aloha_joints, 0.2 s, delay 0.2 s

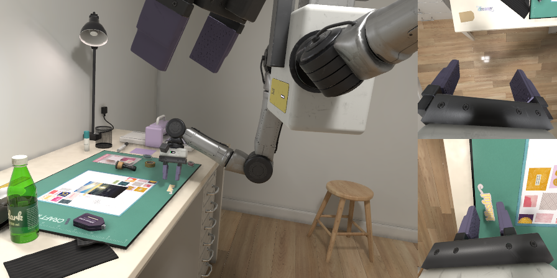R joints 0 0 12 113 23 -114 92, 383 -248 800, 3 36 -93, 100 -9 0, 34. L joints 44 126 -40 118 -54 64 -29, 309 535 1235, 38 -17 -91, -47 -88 -3, 94. Torso joints 458. Base. Camera 285 889 1235, -2 -97 -24, -100 1 7
[0.765, 2.196, -0.704, 2.054, -0.938, 1.113, -0.499, 1.00, 0.007, 0.006, 0.216, 1.968, 0.405, -1.991, 1.605, 0.36, 0.458, 0.000, 0.000, 0.000]

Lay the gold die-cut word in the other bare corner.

[0.765, 2.196, -0.705, 2.054, -0.939, 1.113, -0.499, 1.00, -0.020, 0.043, 0.175, 1.911, 0.436, -1.903, 1.617, 0.36, 0.459, 0.000, 0.000, 0.000]
